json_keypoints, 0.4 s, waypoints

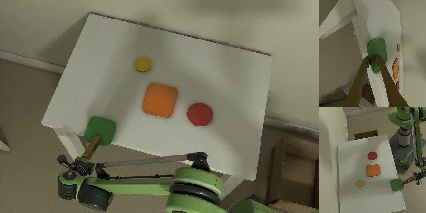R 783 420 9, 58 -59 -57, 40 -41 82, 17. Camera 281 476 1338, 35 -25 -90, -50 -86 4
{"arm": {"points": [713.7, 490.7, 77.3, 775.4, 428.0, -6.5, 790.3, 412.8, 24.2]}}

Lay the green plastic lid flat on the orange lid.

{"arm": {"points": [715.0, 490.2, 85.3, 779.7, 424.5, 7.8, 787.8, 416.2, 24.4]}}
